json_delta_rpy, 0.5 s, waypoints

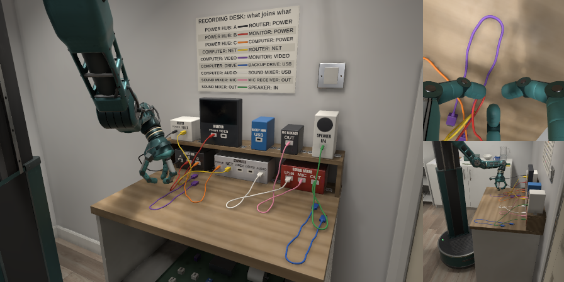R 154 412 52, 0 0 -100, -73 69 0, 24, tips 0 -20 137, 18 10 137, -18 10 136. Base. Camera 261 -478 430, 8 96 -26, 100 -8 -2

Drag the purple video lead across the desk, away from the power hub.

{"arm": {"position": {"x": 2.3, "y": -15.6, "z": -51.1}, "rotation": {"roll": -0.4, "pitch": -0.2, "yaw": 0.5}, "thumb": {"thumb_x": 0.0, "thumb_y": -0.4, "thumb_z": -0.7}, "index": {"index_x": 0.5, "index_y": -0.4, "index_z": -0.2}, "middle": {"middle_x": -0.8, "middle_y": 0.4, "middle_z": 0.3}}}
